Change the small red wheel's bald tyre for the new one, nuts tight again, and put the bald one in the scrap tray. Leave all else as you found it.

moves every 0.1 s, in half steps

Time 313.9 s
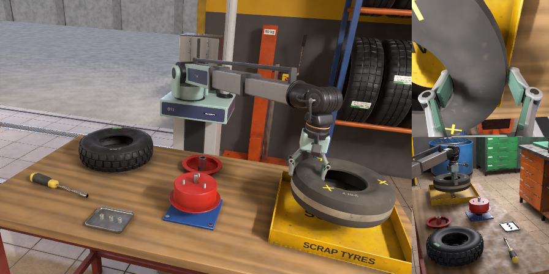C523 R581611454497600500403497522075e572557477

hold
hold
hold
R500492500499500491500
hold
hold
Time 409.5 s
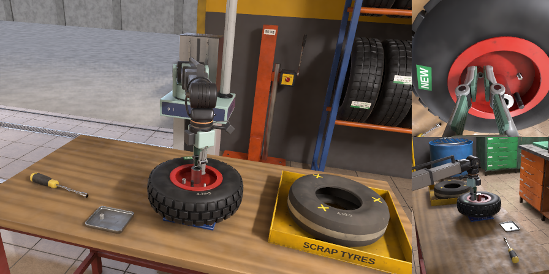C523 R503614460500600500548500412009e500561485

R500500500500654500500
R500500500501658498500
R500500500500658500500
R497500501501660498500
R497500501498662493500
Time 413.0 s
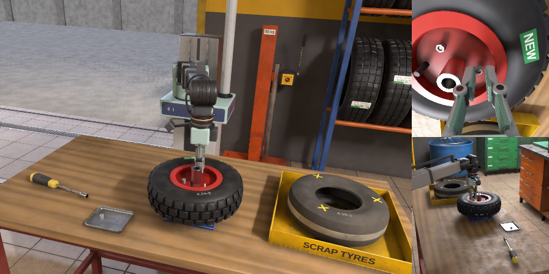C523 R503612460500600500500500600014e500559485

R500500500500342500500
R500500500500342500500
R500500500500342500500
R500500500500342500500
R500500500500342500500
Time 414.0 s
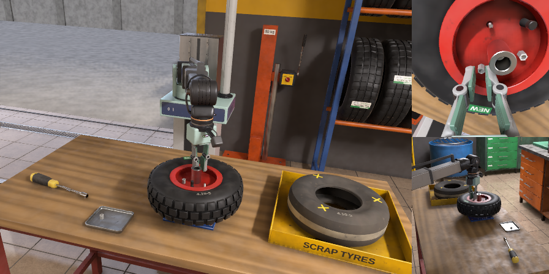C523 R503612460500600500419500441014e500559485

R500500500500342500500
R500500500500342500500
R500500500498342499500
R501500498498342499500
R499502497500348500500
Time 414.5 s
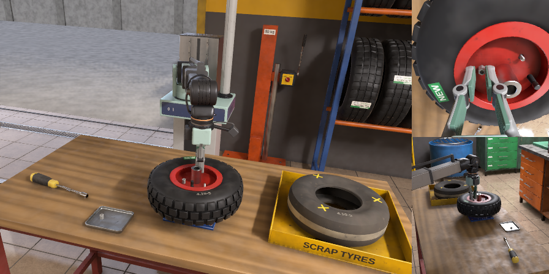C523 R503612460500600500515500401014e500559485

R500508496500372500500
R500516496500404500500
R501514498500442500500
R500510500500470500500
hold
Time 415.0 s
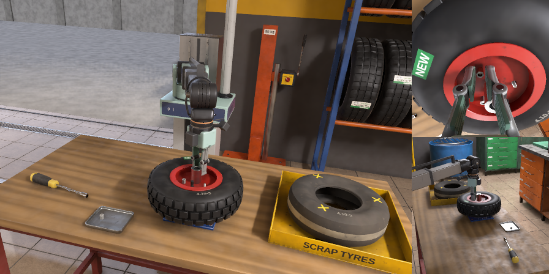C523 R503614460500600500571500430014e500561485

hold
hold
hold
R500500500500500500486
hold
hold
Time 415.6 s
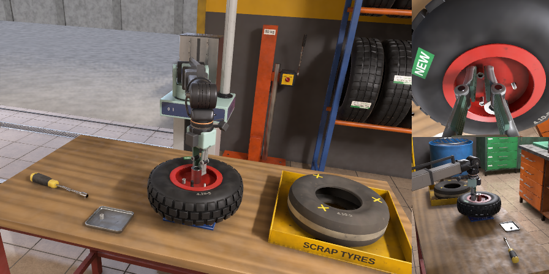C523 R503615460500600500573500431011e500561485

hold
hold
hold
R500500500500526500500
R500500500500574500500
R500500500500618500500
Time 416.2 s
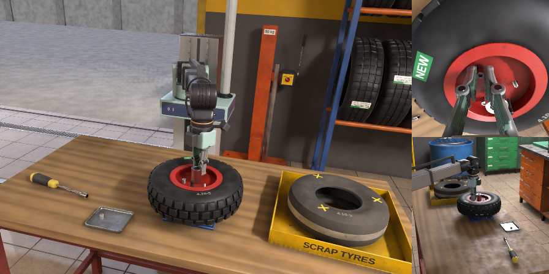C523 R503615460500600500568500427010e500561485

R500500500500644500500
R500500500500652500500
R498500499500656500500
R498500499500658500500
R498500499501658498500
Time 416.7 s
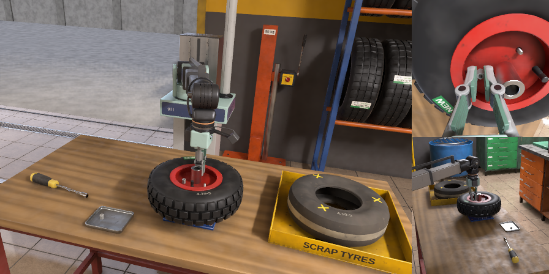C523 R503615460498600500478499402009e502561485

R497500501498662495500
R497498503498660493500
R497500503501660496500
R497500503502664494500
R499500504503660497500
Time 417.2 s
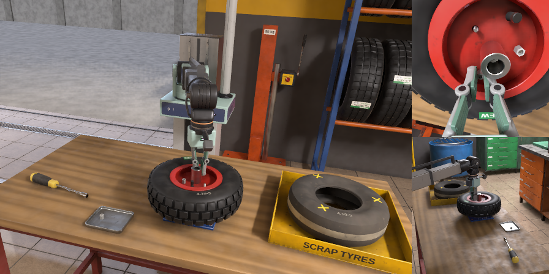C523 R503615459500600499401500486009e500561485

R499500504503658499500
R500500504503658499500
R500500504503658499500
R500500504503656499500
R503500503501656498500
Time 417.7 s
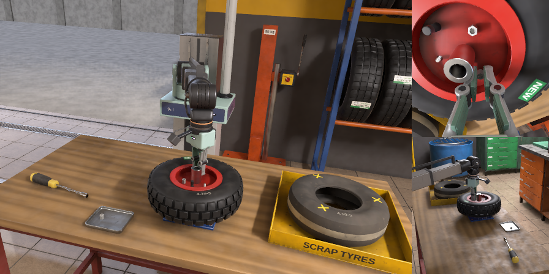C523 R502615459500600500442500582009e500561485

R503500503500658500500
R500500500501660496500
R500500500501658496500
R500500500501658498500
R497500501500660496500
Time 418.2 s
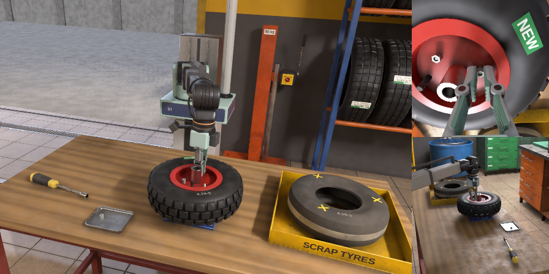C523 R503615459497600500544501590010e502561484

R497498503498662493500
R497498503501634496510
R497498503501592496505
hold
hold
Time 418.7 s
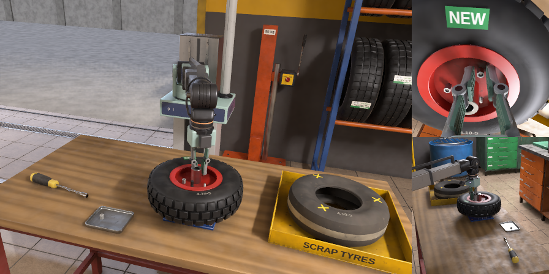C523 R502615460499600499595501530015e500561485

R500496500503490499500
R502488501503460499500
R501486503500424500500
R501488503500388500500
R501494503500362500500
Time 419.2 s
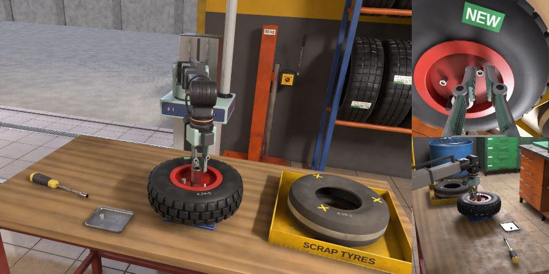C523 R502613460500600500581500558014e500559485

R501498503500350500500
R502500501500344500500
R500500500500342500500
R500500500500342500500
R500500500500342500500
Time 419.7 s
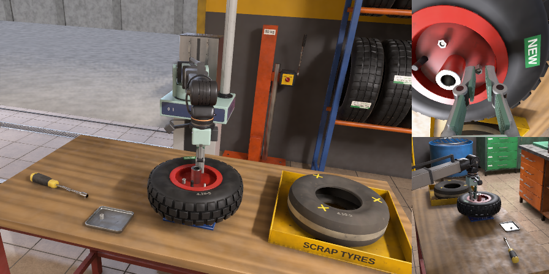C523 R503613460500600500499500600014e500559485

R500500500500342500500
R500500500500342500500
R500500500500342500500
R500500500500342500500
R500500500500342500500
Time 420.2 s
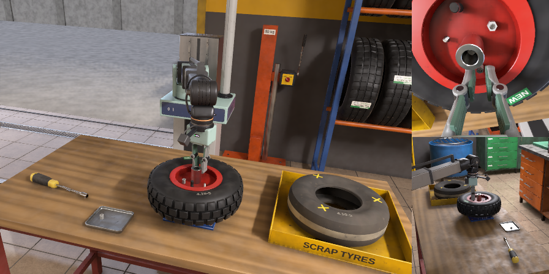C523 R503613460500600500406500535014e500559485

R500500500500342500500
R500500500500342500500
R500500500500342500500
R500500500500342500500
R500500500500342500500
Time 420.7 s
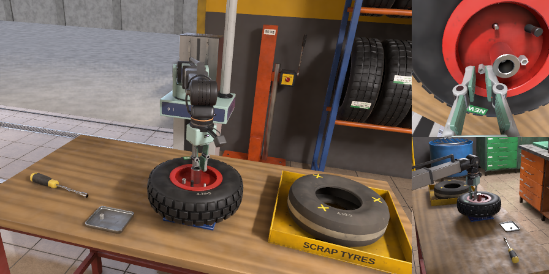C523 R503613460500600500419500441014e500559485

R500500500500342500500
R500500500500342500500
R501500498500342500500
R499500497498342499500
R499504497498358499500
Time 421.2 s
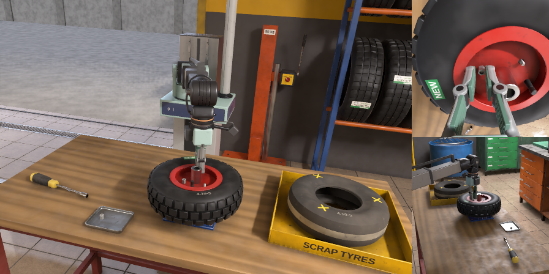C523 R503613460500600500515500401014e500559485

R499512497498386499500
R499516497500424500500
R501512498500458500500
hold
R500502500
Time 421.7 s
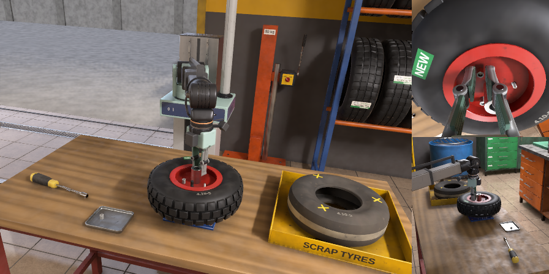C523 R503615460500600500572500431014e500561485

hold
hold
R500500500500500500486
hold
hold
hold
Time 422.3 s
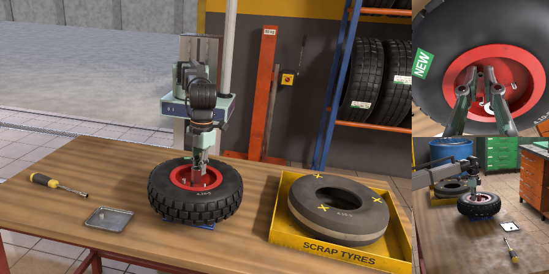C523 R502615460500600500572500431009e500561485

R500500500500508500500
R500500500500548500500
R500500500500596500500
R500500500500632500500
R500500500500650500500
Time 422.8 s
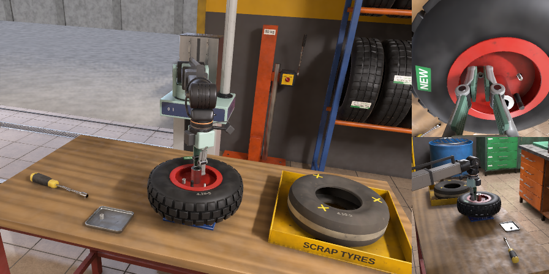C523 R502615460500600500540500408009e500561485

R500500500502654501500
R500500500501658498500
R500500500500658500500
R498500499500660496500
R497500501498662493500
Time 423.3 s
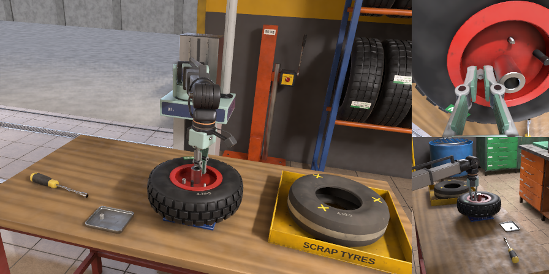C523 R503615459498600499438498421009e501561485

R497500503501660496500
R497500503503662497500
R499500504504662495500
R499500504503658499500
R499500504501656498500
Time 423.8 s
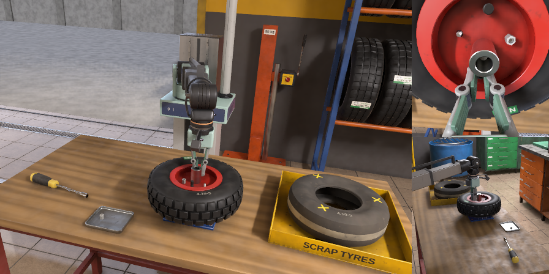C523 R502615459500600500400500509009e500561484

R500500504500656500500
R500500504500656500500
R503500503501658498500
R503500503501658498500
R502500501501660498500
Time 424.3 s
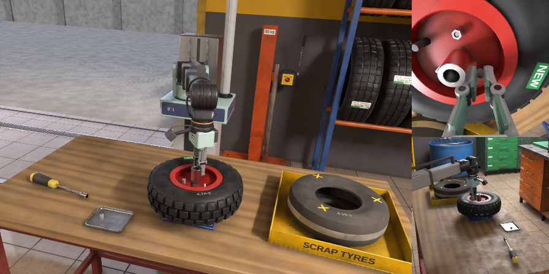C523 R502615460499600499471501596010e501561485

R500500500501660496500
R500500500501658498500
R500500500501658496500
R497500501498660493500
R497500503500652494510
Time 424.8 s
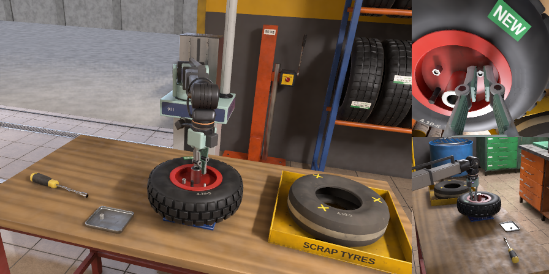C523 R503615459499600499571501570009e501561485

R497500503503612499505
hold
R501500498501528496500
R503498499501504498500
R500492500501476498500
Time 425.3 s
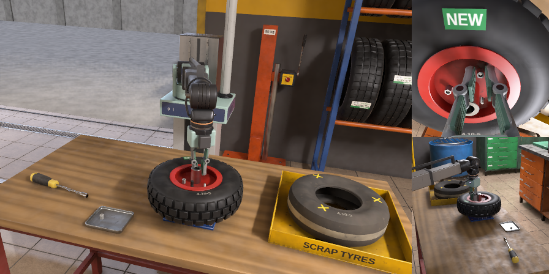C523 R502615460500600500596500529014e500561485

R501486503500444500500
R501486503500404500500
R501490503500374500500
R501496503500354500500
R500498500500346500500
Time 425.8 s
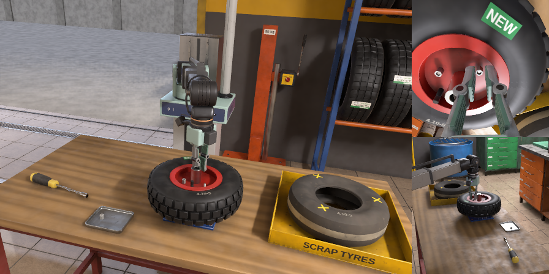C523 R503613460500600500560500580014e500559485

R500500500500344500500
R500500500500342500500
R504500500500342500500
R509500499500340500500
R504500500500342500500
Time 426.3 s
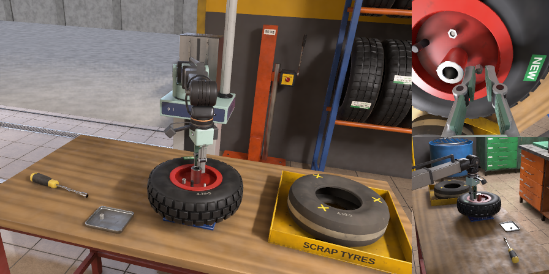C523 R503613460500600500457500590014e500559485

R498500499500342500500
R500500500500342500500
R500500500500342500500
R500500500500342500500
R500500500500342500500
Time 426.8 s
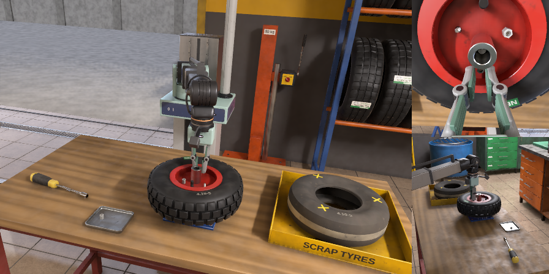C523 R503613460500600500400500503014e500559485

R500500500500342500500
R500500500500342500500
R500500500500342500500
R500500500500342500500
R500500500500342500500
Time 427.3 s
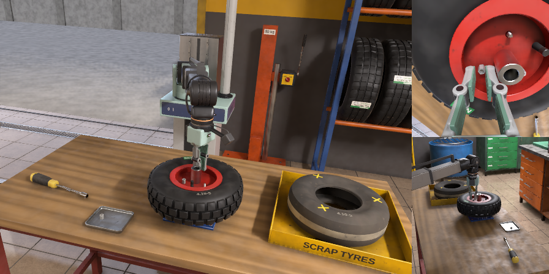C523 R503613460500600500451500413014e500559485

R500500500500342500500
R501500498500342500500
R506502496500346500500
R506510496500370500500
R499518497500402500500
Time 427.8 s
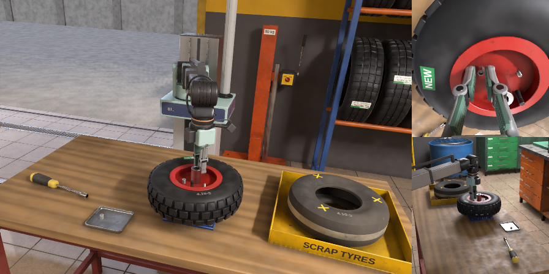C523 R503613460500600500552500415014e501559485

R499518497500442500500
R501512498498470499500
hold
hold
R499500502500500500500
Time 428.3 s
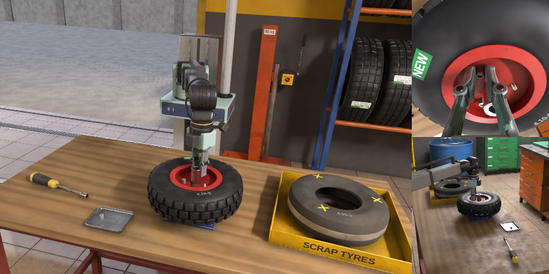C523 R502615460500600500572500431014e500561485

hold
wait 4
R500500500500500500486
hold
hold
hold
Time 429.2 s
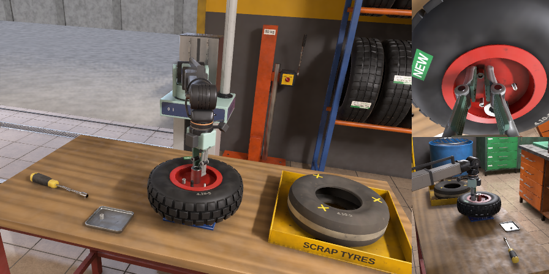C523 R502615460500600500572500431010e500561485

R499500502500526500500
R499500502500572500500
R499500502500616500500
R499500502502644501500
R499500502502654501500
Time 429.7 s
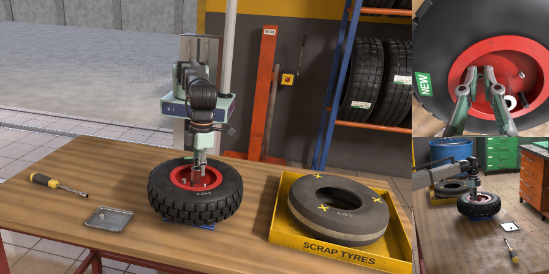C523 R503615460499600499531499405009e500561485

R499500502501658498500
R499500502501658498500
R497500501501660498500
R497500503498662493500
R495500502498662493500
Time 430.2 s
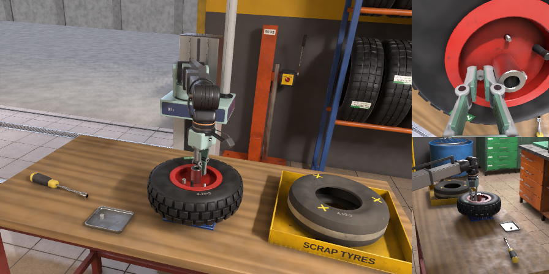C523 R503615459498600499439498421009e501562485

R496500505501660496500
R496500505502664494500
R496500505503660497500
R498500506503658499500
R498500506503658499500
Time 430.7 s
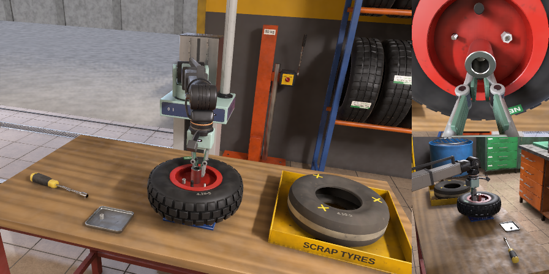C523 R502616459500600499404500530009e500562485

R500500504503658499500
R500500504503658499500
R500500504501658498500
R501500503501658498500
R499500502502660494500
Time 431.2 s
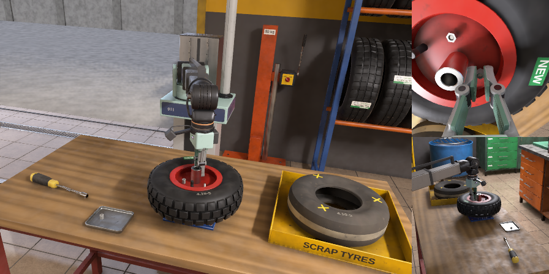C523 R502616460499600499482501598009e501562485

R499500502501658496500
R499500502501658498500
R497500501500646496500
R495498502498620493500
R497498503502590494500
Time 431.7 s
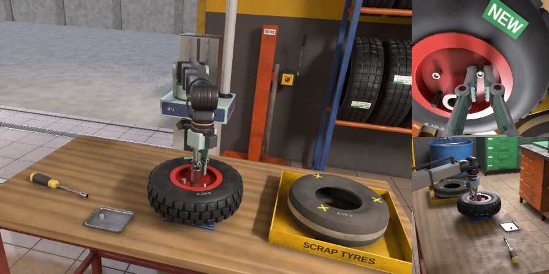C523 R503616459499600499573502568009e501562485

R496498505503574497500
R496498505503560497500
R496498505503538497500
hold
hold
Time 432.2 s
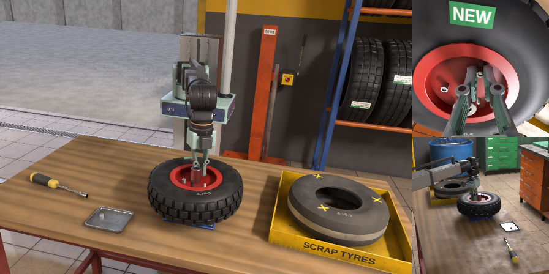C523 R503616459500600499593500538009e500562485

R498498506502504501500
hold
hold
R498498506502500501510
R498498506502500501504
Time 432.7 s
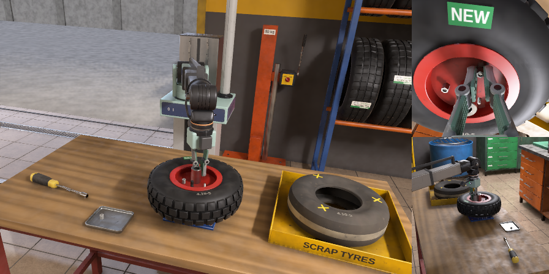C523 R503616459500600499593500536009e500562485

hold
hold
hold
hold
R501496498
